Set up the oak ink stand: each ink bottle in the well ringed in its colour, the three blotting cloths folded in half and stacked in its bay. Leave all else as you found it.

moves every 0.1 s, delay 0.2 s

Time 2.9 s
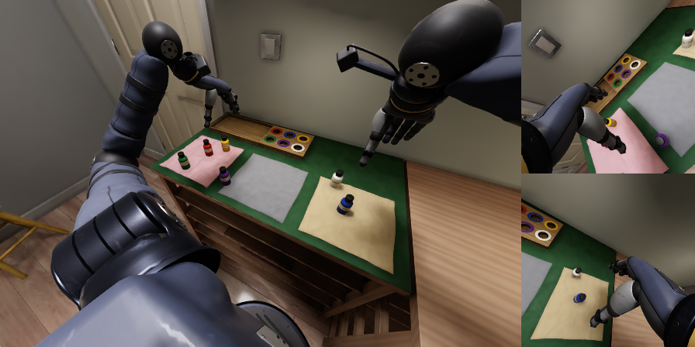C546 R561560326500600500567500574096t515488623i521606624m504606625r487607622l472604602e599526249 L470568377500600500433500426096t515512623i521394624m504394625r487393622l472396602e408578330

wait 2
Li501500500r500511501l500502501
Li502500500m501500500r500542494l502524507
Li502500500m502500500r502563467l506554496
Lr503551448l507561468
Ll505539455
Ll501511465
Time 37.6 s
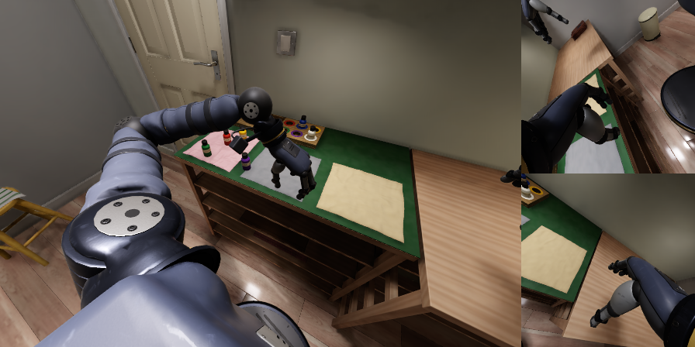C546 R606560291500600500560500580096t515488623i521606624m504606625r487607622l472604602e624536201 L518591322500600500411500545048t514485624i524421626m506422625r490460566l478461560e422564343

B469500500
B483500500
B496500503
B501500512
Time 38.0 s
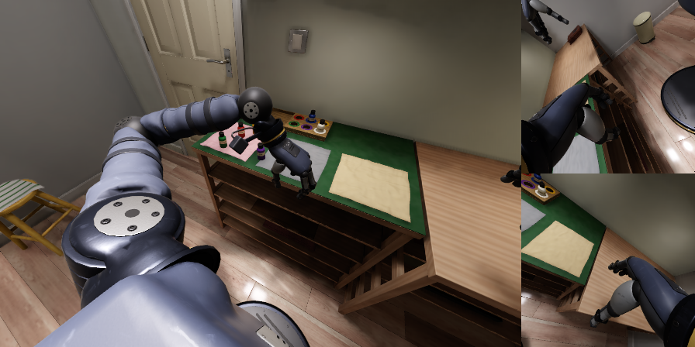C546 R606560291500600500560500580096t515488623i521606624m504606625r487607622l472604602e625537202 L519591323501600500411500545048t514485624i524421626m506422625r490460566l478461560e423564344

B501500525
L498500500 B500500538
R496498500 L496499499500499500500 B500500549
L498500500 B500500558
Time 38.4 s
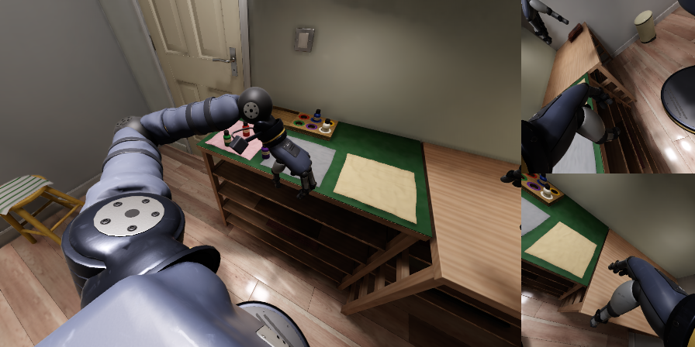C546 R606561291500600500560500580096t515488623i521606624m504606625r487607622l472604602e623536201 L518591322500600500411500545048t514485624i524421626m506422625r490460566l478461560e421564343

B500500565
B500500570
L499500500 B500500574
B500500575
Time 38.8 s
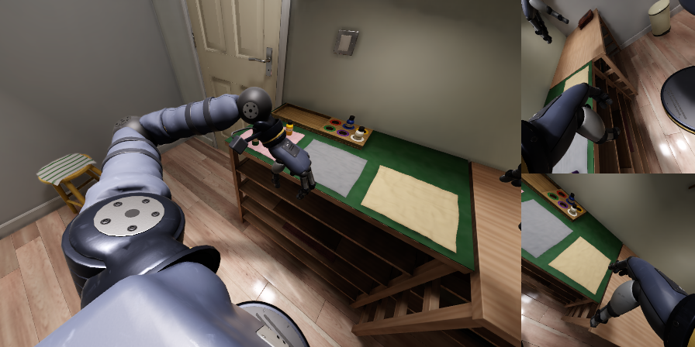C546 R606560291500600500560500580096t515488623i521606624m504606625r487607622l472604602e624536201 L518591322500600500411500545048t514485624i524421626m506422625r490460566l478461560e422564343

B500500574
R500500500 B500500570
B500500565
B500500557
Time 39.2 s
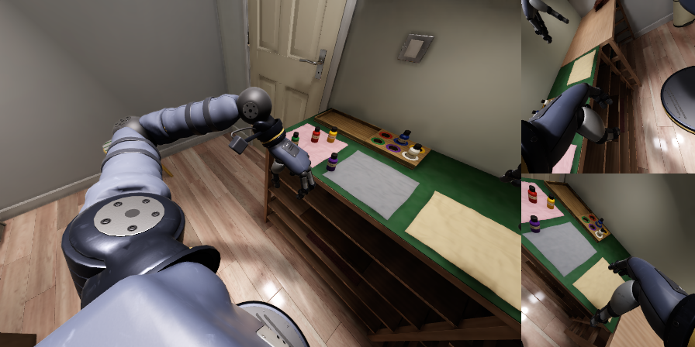C546 R606560291500600500560500580096t515488623i521606624m504606625r487607622l472604602e624536202 L518591322500600500411500545048t514485624i524421626m506422625r490460566l478461560e422564343

B500500547
R501500499 B500500536
L501499499 B500500524
B500500512
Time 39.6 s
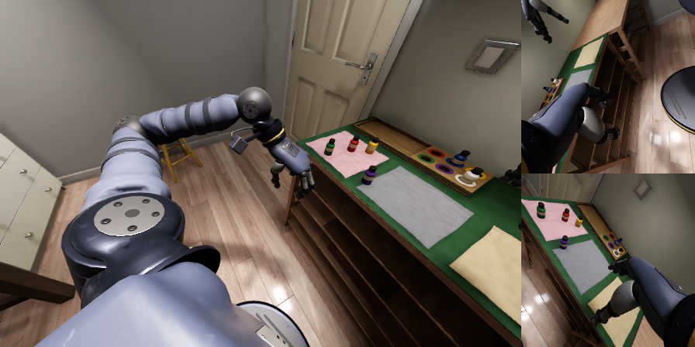C546 R606560291500600500560500580096t515488623i521606624m504606625r487607622l472604602e624536202 L518591322500600500411500545048t514485624i524421626m506422625r490460566l478461560e422564343

R501500498 L502500499 B504500503
B514500499
B526500498
B538500499
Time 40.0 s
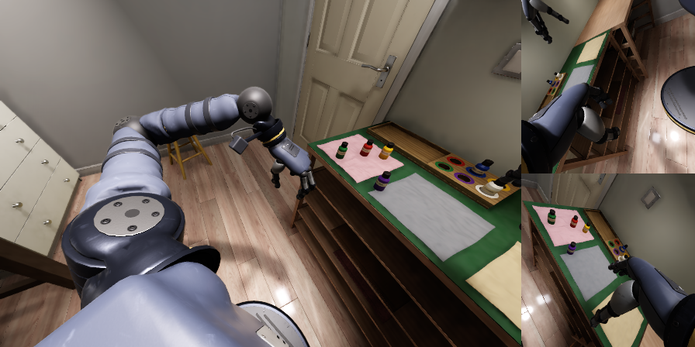C546 R606560291500600500560500580096t515488623i521606624m504606625r487607622l472604602e625536202 L518591322500600500411500545048t514485624i524421626m506422625r490460566l478461560e422564344

B548500499
B556500499
B560500499
B563500499
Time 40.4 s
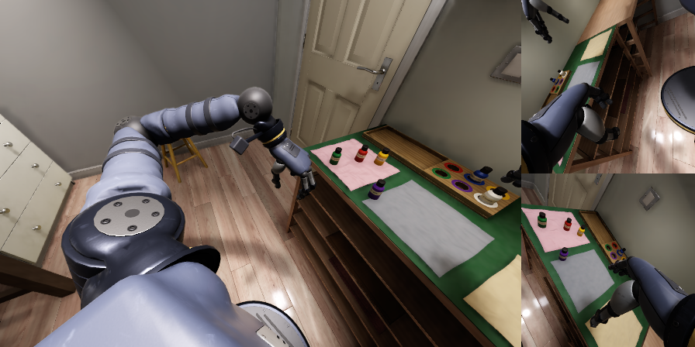C546 R606560291500600500560500580096t515488623i521606624m504606625r487607622l472604602e625537201 L518591322500600500411500545048t514485624i524421626m506422625r490460566l478461560e422564344

B563500499
B560500499
B554500500
B547500500
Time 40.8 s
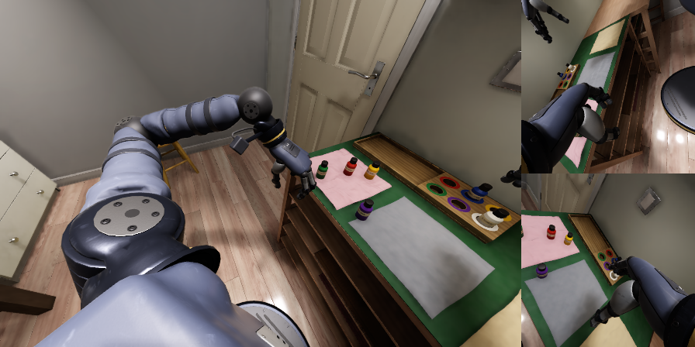C546 R606560291500600500560500580096t515488623i521606624m504606625r487607622l472604602e624536201 L518591322500600500411500545048t514485624i524421626m506422625r490460566l478461560e422564343

B538500500
B526500500
B514500500
B504500496
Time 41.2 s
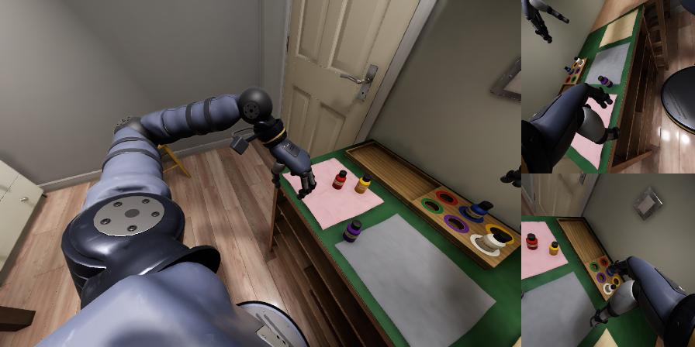C546 R606560291500600500560500580096t515488623i521606624m504606625r487607622l472604602e624536201 L518591322500600500411500545048t514485624i524421626m506422625r490460566l478461560e422564343

B499500485
B499500469
R502500499 L501500500500501500500 B500500454
L503500500 B500500443
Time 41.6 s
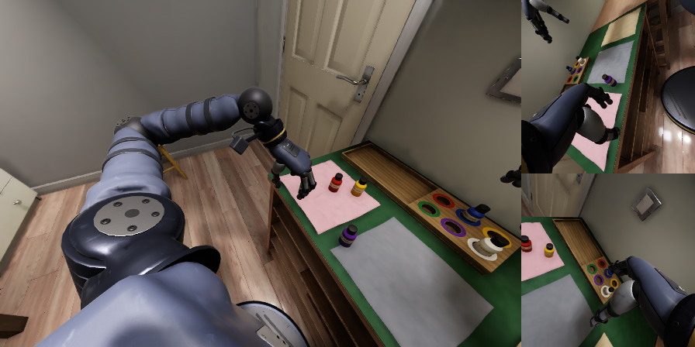C546 R606560291500600500560500580096t515488623i521606624m504606625r487607622l472604602e625536201 L518591322500600500411500545048t514485624i524421626m506422625r490460566l478461560e423564343

R502501499 B500500435
B500500431
B500500431
B500500436
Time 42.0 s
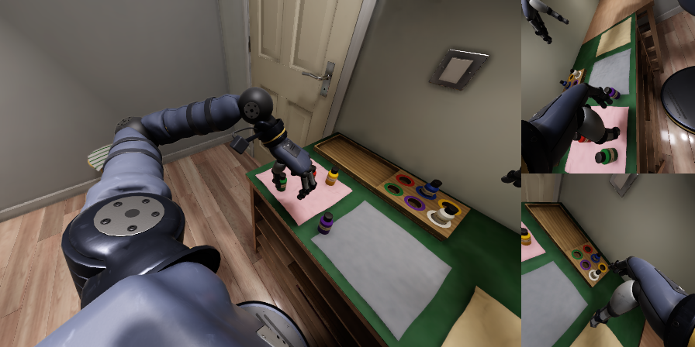C546 R606560291500600500560500580096t515488623i521606624m504606625r487607622l472604602e624537201 L518591322500600500411500545048t514485624i524421626m506422625r490460566l478461560e422564343

R500500500 B500500444
B500500455
B500500468
R498499501 B500500483
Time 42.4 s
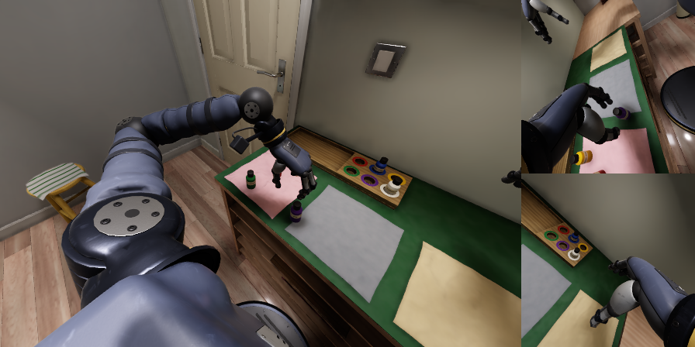C546 R606560291500600500560500580096t515488623i521606624m504606625r487607622l472604602e624537201 L518591322500600500411500545048t514485624i524421626m506422625r490460566l478461560e422564344

R498500502 L498500501
hold
hold
hold
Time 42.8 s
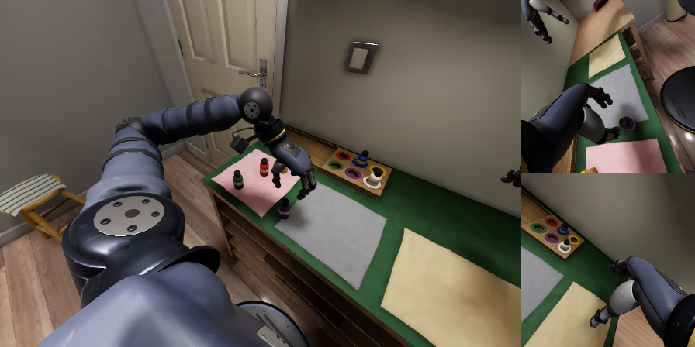C546 R606560291500600500560500580096t515488623i521606624m504606625r487607622l472604602e624537201 L518591322500600500411500545048t514485624i524421626m506422625r490460566l478461560e422564344

hold
L500503500500504500500
L499507501500508500500
L498511501500511500500
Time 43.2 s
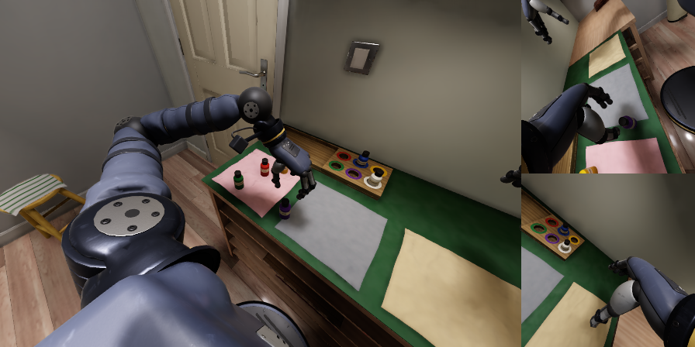C546 R606560291500600500560500580096t515488623i521606624m504606625r487607622l472604602e624537201 L518591322500600500411500545048t514485624i524421626m506422625r490460566l478461560e422564344

L498513501500514500500
L498511501500512500500
L499507501500508500500
L499503500500504500500
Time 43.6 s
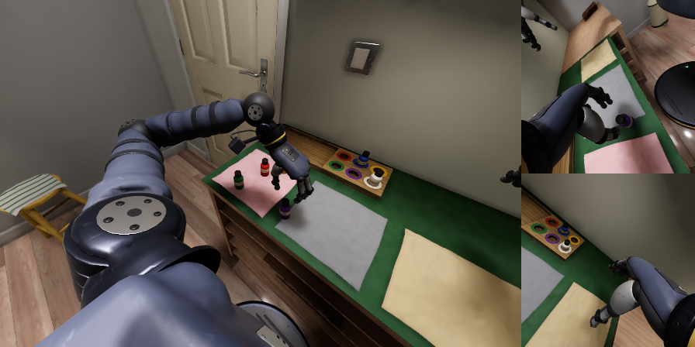C546 R606560291500600500560500580096t515488623i521606624m504606625r487607622l472604602e624537201 L518595323500600500420500559048t514485624i524421626m506422625r490460566l478461560e424566344

L500501500
hold
hold
hold
L501509499
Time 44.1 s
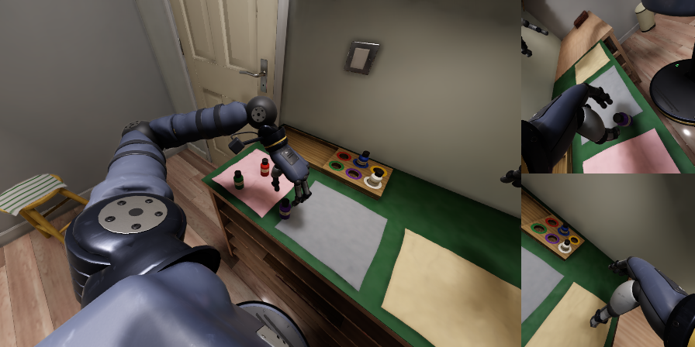C546 R606560291500600500560500580096t515488623i521606624m504606625r487607622l472604602e624537201 L517597323500600500424500565048t514485624i524421626m506422625r490460566l478461560e424567344

L502519498
L502526499
L501528500
L500525500
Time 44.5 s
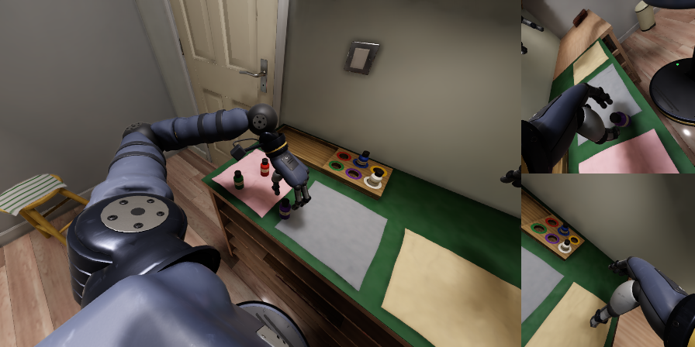C546 R606560291500600500560500580096t515488623i521606624m504606625r487607622l472604602e624537201 L518603323500600500424500565048t514485624i524421626m506422625r490460566l478461560e424568344

L499519500
L499511500
hold
hold
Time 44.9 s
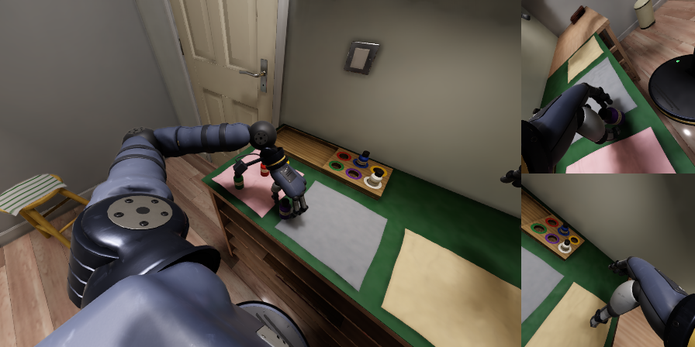C546 R606560291500600500560500580096t515488623i521606624m504606625r487607622l472604602e624537201 L518613323500600500424500565048t514485624i524421626m506422625r490460566l478461560e423571343

hold
Lt501495500i499506500m500505500
hold
Lt500495500i500506500m500505500
Lt500496500i500506500m500505500
Lt500496500i500506500m500505500
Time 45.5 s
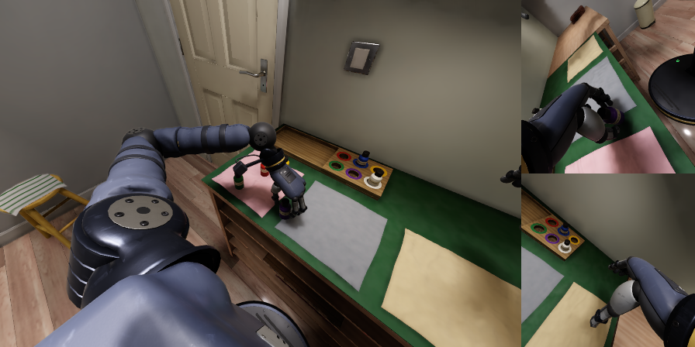C546 R606560291500600500560500580096t515488623i521606624m504606625r487607622l472604602e624537201 L518613323500600500424500565041t515481625i523426626m506425625r490460566l478461560e423571343

Lt500496500i500507500m500505500
Lt500495500i500507500m500505500
Lt500500499i500501500m500505500
Lt500498500i500503499m500501500
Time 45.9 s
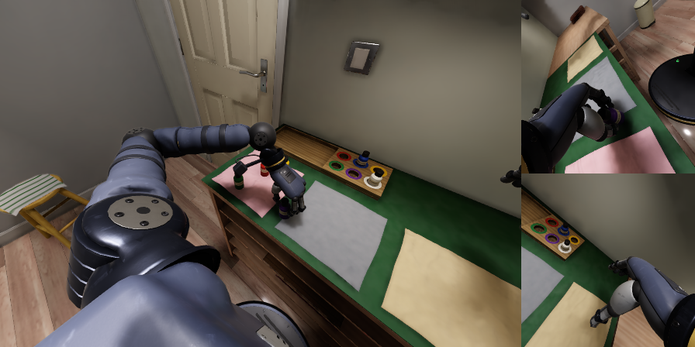C546 R606560291500600500560500580096t515488623i521606624m504606625r487607622l472604602e624537201 L518613323500600500424500565031t515477625i524432626m506431625r490460566l478461560e423571343

Lt501487497i499508498m500504498r500500499l500500499
Lt502476494i498512496m500508496r500500497l501500497
hold
L501494500i498513497m499509497r500500497l501499497
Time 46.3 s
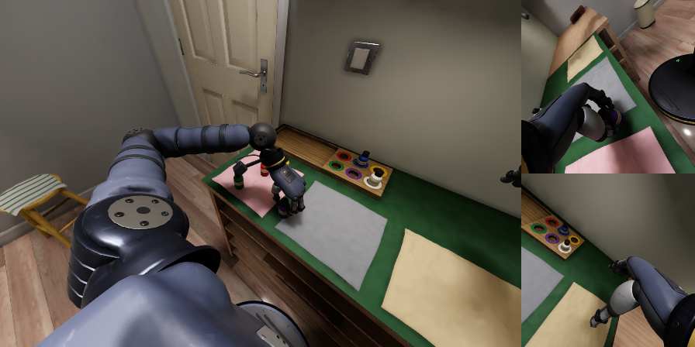C546 R606560291500600500560500580096t515488623i521606624m504606625r487607622l472604602e624537201 L518613323500600500424500565028t515477625i524434626m506433625r490460566l478461559e423571343

L501484500t502478494i498513497m499509497r500500497l501499497
L509475505500498500500i498513496
L521470512500494500500t503477493m500510496r500500497l500500498
L532474519500491501500t503476493l500500498e532500514
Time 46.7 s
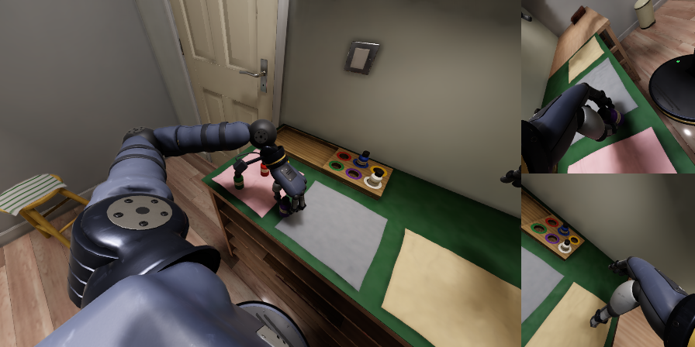C546 R606560291500600500560500580096t515488623i521606624m504606625r487607622l472604602e624537201 L518610323500600500424500565026t515475624i524435626m506434625r490460562l479460556e423571343

L541485523500489501500t503473491i498514495m500511495r500499497l500500498e538501514
L545493525500488500500t504471490i498516495m500512495l500499498
L545497526501488500500
L545498527501487500500r499499498
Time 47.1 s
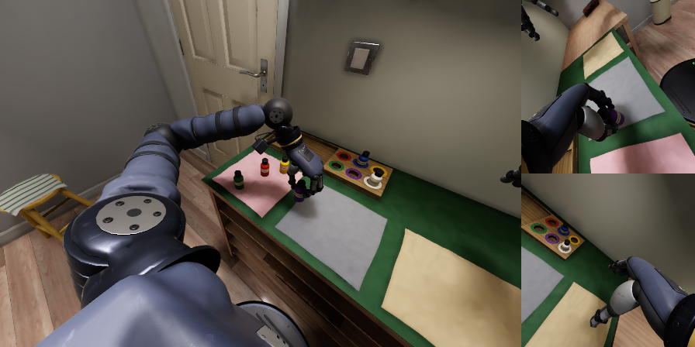C546 R606560291500600500560500580096t515488623i521606624m504606625r487607622l472604602e624537201 L531600330499600500417500555026t514475624i524435626m506434625r491459559l479460553e437571348

L546499527501487499500l500499499
L546499527501487499500
L546499527500487499500
L546499526500487499500
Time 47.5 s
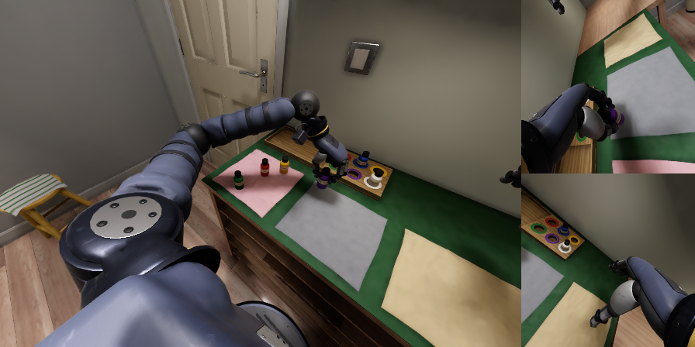C546 R606561291500600500560500580096t515488623i521606624m504606625r487607622l472604602e624537201 L551599342499600500408499539025t515475624i524435626m506434625r490458556l479459551e455573351

L545499526501487500500e540491498
L543501526501488500500
L541504525501489499500
L532510519501491499500
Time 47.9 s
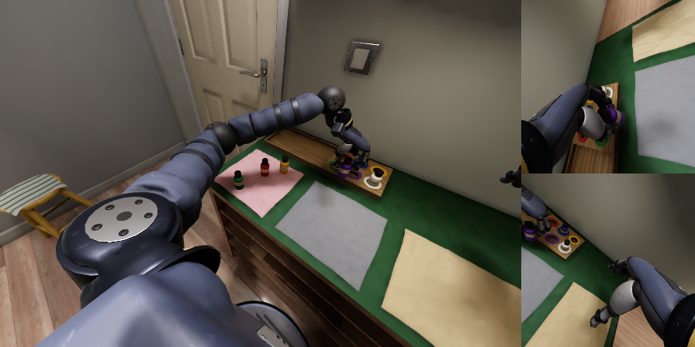C546 R606560291500600500560500580096t515488623i521606624m504606625r487607622l472604602e624537201 L572598353499600499402499520025t515475624i524435626m506434625r490458556l478459551e473571351

L519514512501494499500
L508513506501497499500
hold
L500501500
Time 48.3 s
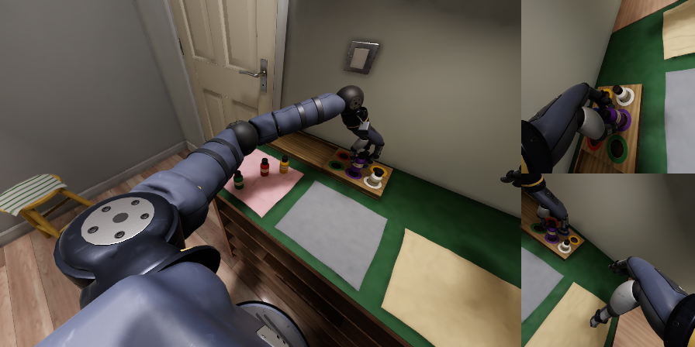C546 R606560291500600500560500580096t515488623i521606624m504606625r487607622l472604602e624536201 L585601362500600499400500507025t515475624i524435626m506434625r490458556l478459551e486570348

hold
hold
hold
L499505500
L499510500
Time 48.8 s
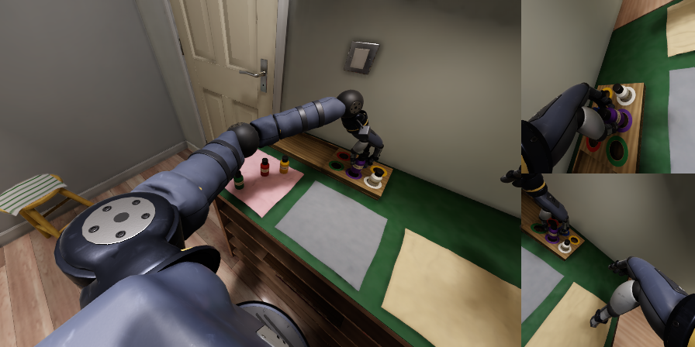C546 R606560291500600500560500580096t515488623i521606624m504606625r487607622l472604602e624537201 L586603362500600500400500506025t515475624i524435626m506434625r490458556l478459551e487571348

L500513500
L500513500
L500512500
L500510500
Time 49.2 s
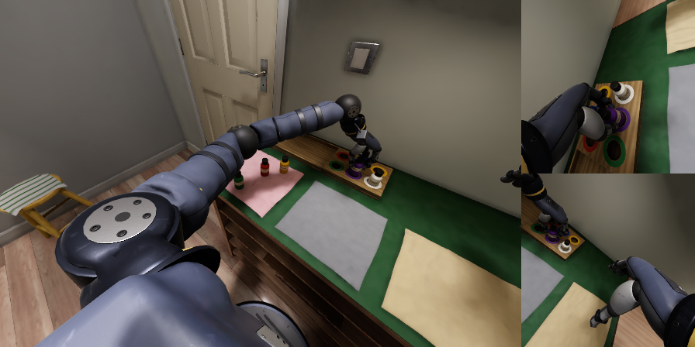C546 R606560291500600500560500580096t515488623i521606624m504606625r487607622l472604602e624537201 L586607362500600500400500506025t515475624i524435626m506434625r490458556l478459551e486572348

L500506499
L500502499
hold
hold
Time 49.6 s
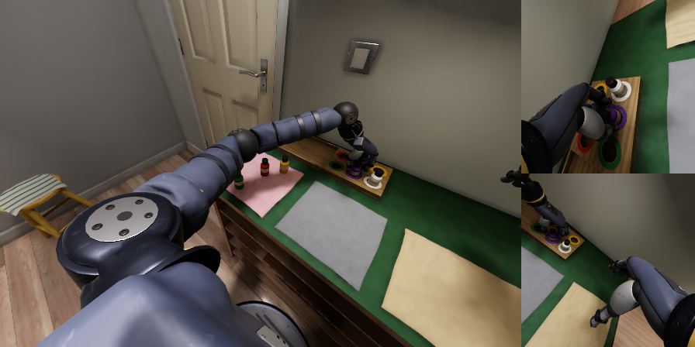C546 R606560291500600500560500580096t515488623i521606624m504606625r487607622l472604602e624537201 L586611362500600500400500506025t515475624i524435626m506434625r490458556l478459551e486575347

Lt502485497i498509498m500507498r500499500
Lt500501500i500501500m500501500r500500499
Lt500502500i500499500m500499500r500501500
Lt500502500i500497500m500497500r500501500
Lt500502500i500496500m500496500
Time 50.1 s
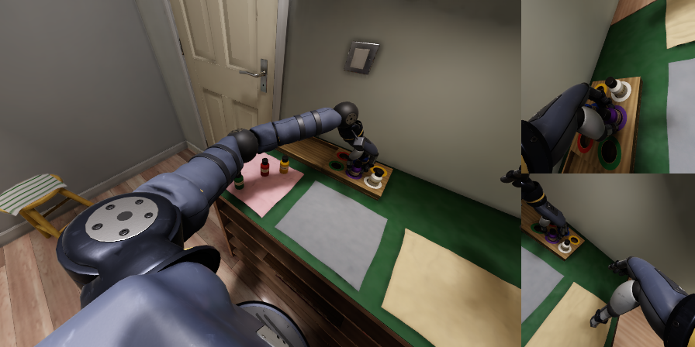C546 R606560291500600500560500580096t515488623i521606624m504606625r487607622l472604602e624537201 L586611362500600500400500506028t515477625i524434626m506433625r490458556l478459551e486575347

Lt500506500i500490500m500492500r500500502l500501501
Lt500508500i500489499m500490500r500501503l500502505
Lt500506500i499492499m500493500r500501507l500501504
hold
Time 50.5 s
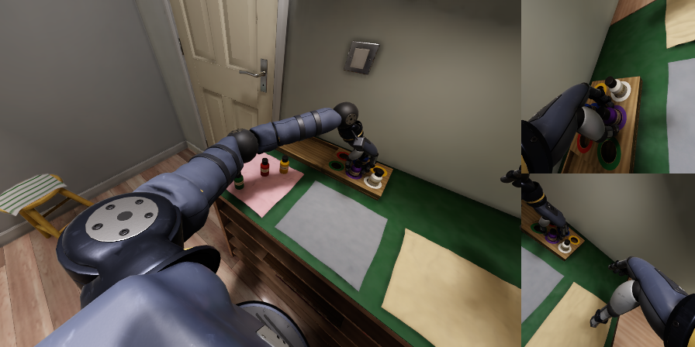C546 R606560291500600500560500580096t515488623i521606624m504606625r487607622l472604602e624537201 L586611362500600500400500506039t515481624i525427626m507427625r490459557l478459551e486575347

Ll501500502
Lr500500502
Lr500500502l500500502
Lt500499500r500500502l500500502
Lr500500502
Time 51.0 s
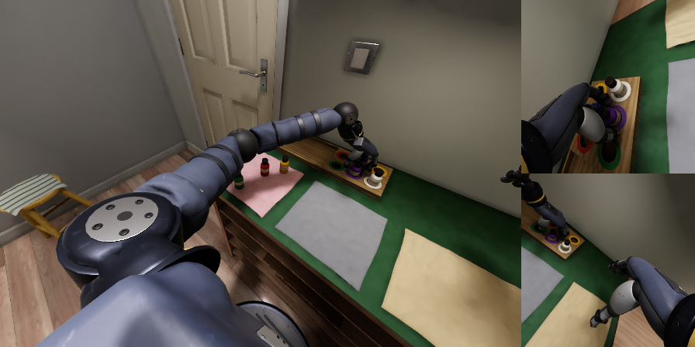C546 R606560291500600500560500580096t515488623i521606624m504606625r487607622l472604602e624537201 L586611362500600500400500506049t515486624i524421625m507422625r490460564l479460557e486575347

Ll500500502
L500494500
L500483500
L498470500l501501501
L494459501500499501500e499477505
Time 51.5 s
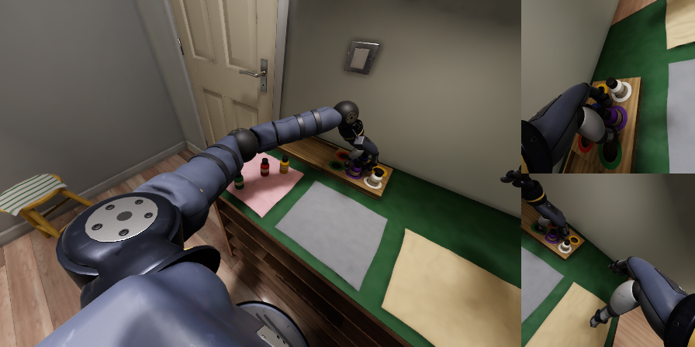C546 R606560291500600500560500580096t515488623i521606624m504606625r487607622l472604602e624537201 L586609362500600500400500506048t515485624i524421625m507422625r490460566l478460559e486574347

L482462503500496501500
L465477505500493500500
L452492508500492500500
L447501509500491500500
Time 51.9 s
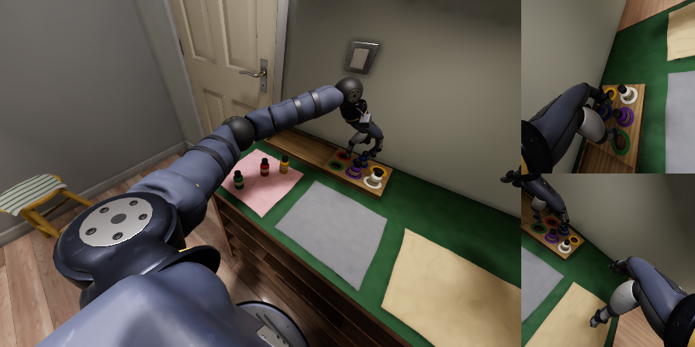C546 R606560291500600500560500580096t515488623i521606624m504606625r487607622l472604602e624537201 L580594363500600500400500502048t515485624i524421625m507422625r490460566l479461560e483567350

L447504509500491500500
L447504509499491500500
L448504508499491501500
L448504509500491501500e449495493
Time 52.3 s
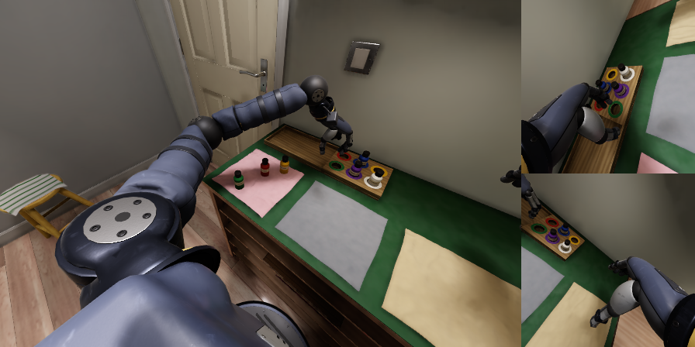C546 R606560291500600500560500580096t515488623i521606624m504606625r487607622l472604602e624537201 L558594367500600501401501488048t515485624i524421625m507422625r490460566l479461560e461568352

L448504509500491500500e450491490
L450505508499491500500
L458503506499493500500
L470502505500495501500
